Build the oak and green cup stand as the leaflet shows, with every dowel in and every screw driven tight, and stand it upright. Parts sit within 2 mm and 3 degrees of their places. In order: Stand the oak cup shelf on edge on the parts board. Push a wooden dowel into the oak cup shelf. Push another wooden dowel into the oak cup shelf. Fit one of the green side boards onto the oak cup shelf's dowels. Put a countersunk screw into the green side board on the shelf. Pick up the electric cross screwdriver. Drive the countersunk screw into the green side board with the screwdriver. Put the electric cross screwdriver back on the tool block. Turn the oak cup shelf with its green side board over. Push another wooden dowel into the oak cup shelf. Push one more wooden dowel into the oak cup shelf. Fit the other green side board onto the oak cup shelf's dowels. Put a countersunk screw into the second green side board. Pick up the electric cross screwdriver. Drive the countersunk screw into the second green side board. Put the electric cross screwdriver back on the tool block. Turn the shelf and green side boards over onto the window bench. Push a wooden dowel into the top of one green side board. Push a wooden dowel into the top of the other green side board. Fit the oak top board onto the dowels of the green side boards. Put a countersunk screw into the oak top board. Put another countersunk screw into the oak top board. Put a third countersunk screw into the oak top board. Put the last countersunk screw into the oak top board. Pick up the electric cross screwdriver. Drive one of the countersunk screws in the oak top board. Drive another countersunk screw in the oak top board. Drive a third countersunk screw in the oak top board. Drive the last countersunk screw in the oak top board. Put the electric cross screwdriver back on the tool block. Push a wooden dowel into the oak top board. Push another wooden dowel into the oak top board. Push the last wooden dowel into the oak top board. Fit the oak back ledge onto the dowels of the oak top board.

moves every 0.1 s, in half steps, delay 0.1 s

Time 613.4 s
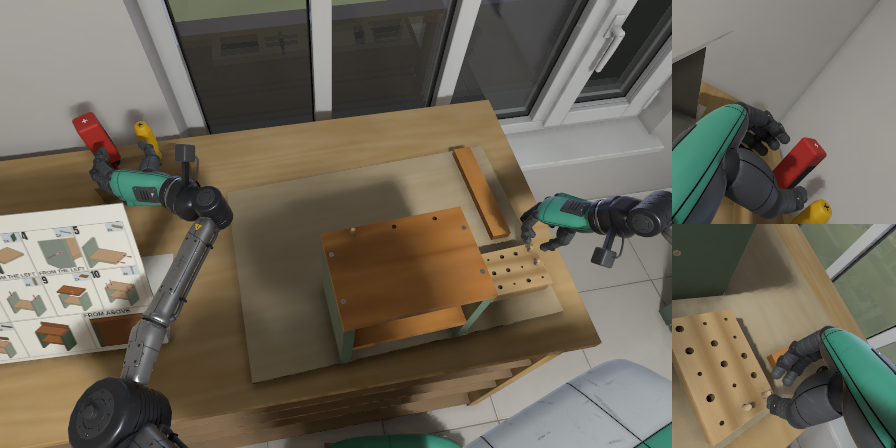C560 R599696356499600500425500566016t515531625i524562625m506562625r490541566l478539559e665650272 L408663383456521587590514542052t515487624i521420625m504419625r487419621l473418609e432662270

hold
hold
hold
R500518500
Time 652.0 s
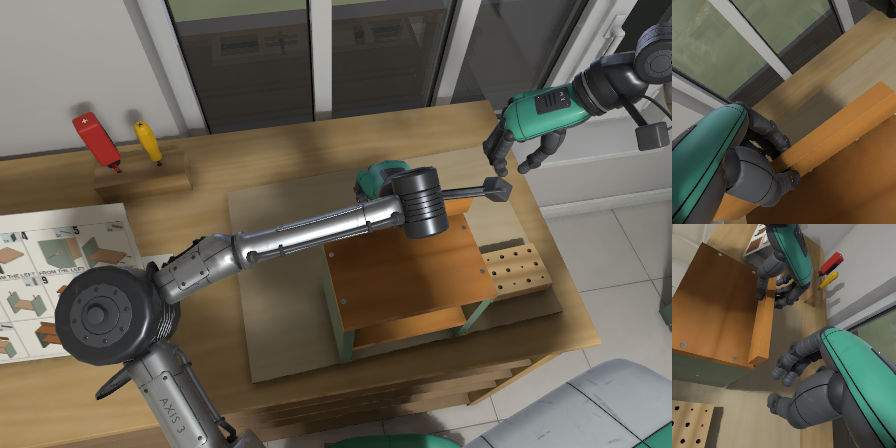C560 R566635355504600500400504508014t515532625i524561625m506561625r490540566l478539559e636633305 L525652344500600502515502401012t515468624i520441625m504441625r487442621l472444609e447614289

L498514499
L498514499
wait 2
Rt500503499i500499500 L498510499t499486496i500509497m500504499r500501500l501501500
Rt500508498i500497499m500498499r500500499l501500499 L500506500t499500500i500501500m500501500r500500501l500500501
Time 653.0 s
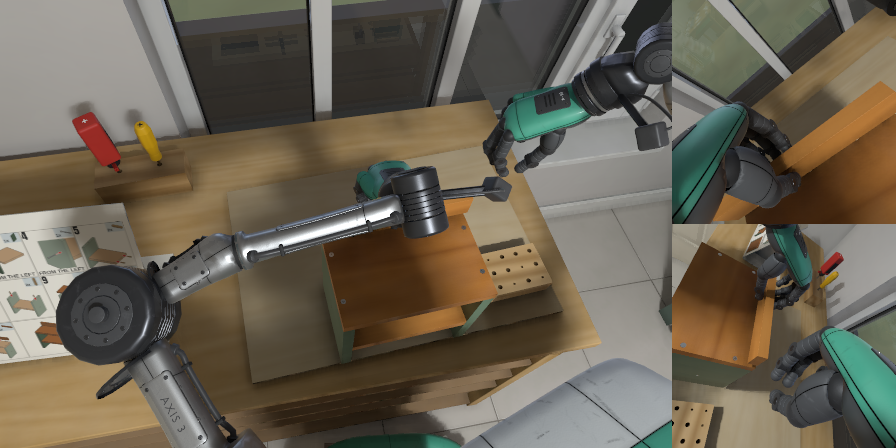C560 R566635355504600500400504508007t515537623i524559625m506560625r490540565l479539559e636633305 L524652344500600501515501401017t515471625i521438626m504439625r487440621l472442609e447614290

R481502492i500501500 L482454495500530500500t501493499i500504499m500501500r501504500l501500500
R462508489e488498507 L469472492497552501500t501488497i500507498m500504499r500500501l500496500
R450510489e486498507 L458488491497568501500t500499500i501500500m500501500
R448510488 L455494492497576501500i500498501
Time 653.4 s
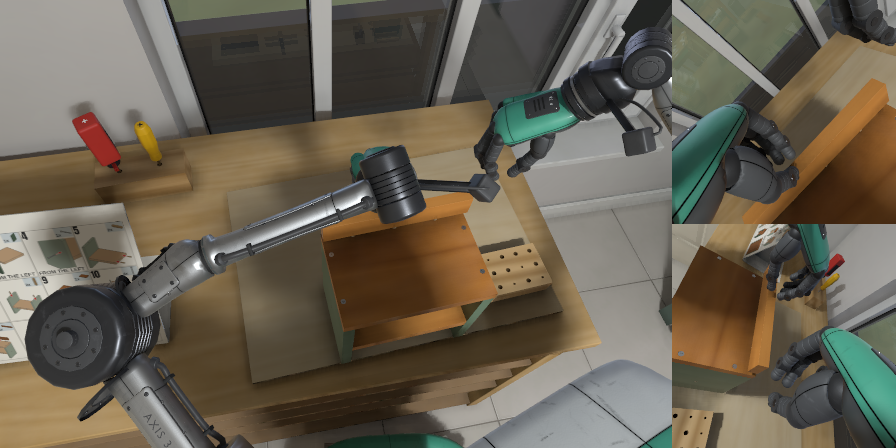C560 R561636353504600500400504508012t515533624i524560625m506561625r490540566l479539560e635633306 L520644343500600500489500401006t516462623i521443624m504441625r488441622l473439609e441613285

R451510487 L455494492497578501500l500499500
R454512486 L458494491497576501500i500499500m500499500
R456510488 L458494491497576501500
R460514488 L459498493497574501500
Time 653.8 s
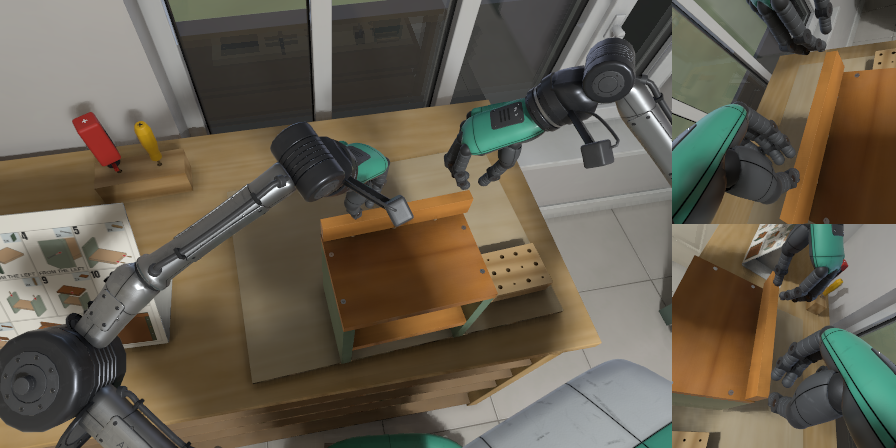C560 R552638351504600500400504508012t515533624i524560625m506561625r490540566l479539560e631633308 L512643342498600499444498417011t515466624i521440626m504440626r487439622l472437609e432621276

R474520492 L468506494498556499500
R488524497 L481516497498534499500e493508493
R497518498 L492512497499516502500e496504495
hold
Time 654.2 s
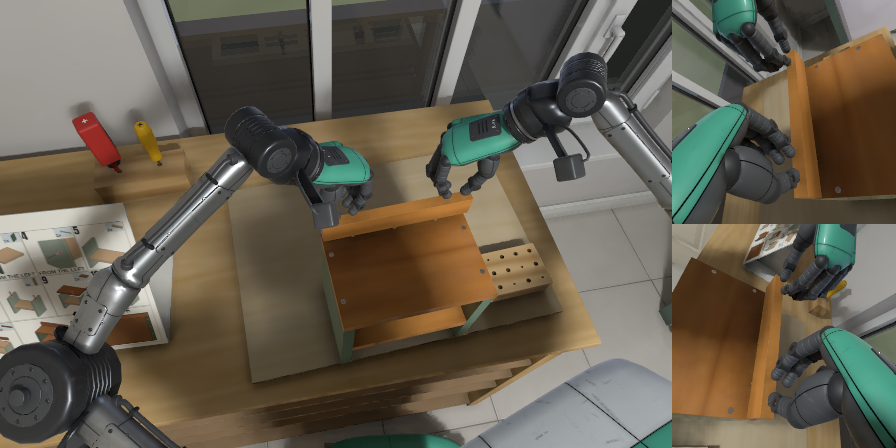C560 R546643349504600500400504508012t515533624i524560625m506561625r490540566l479539560e628635309 L505645340498600498415497447012t515466624i521440625m504440626r487439622l472437609e429625274

hold
L500500500500500500500
hold
R499500502
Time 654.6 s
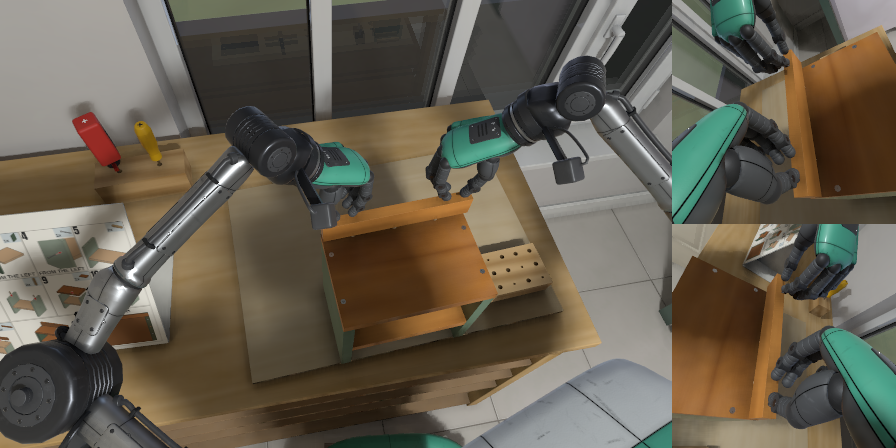C560 R546643349504600500400504508012t515533624i524560625m506561625r490540566l479539560e629636309 L505645340497600498415497448012t515466624i521440625m504440626r487439622l472437609e429625274

R499504504 L497504501
R498510506 L496508499
R498516506 L496514499
R499520502 L498518499
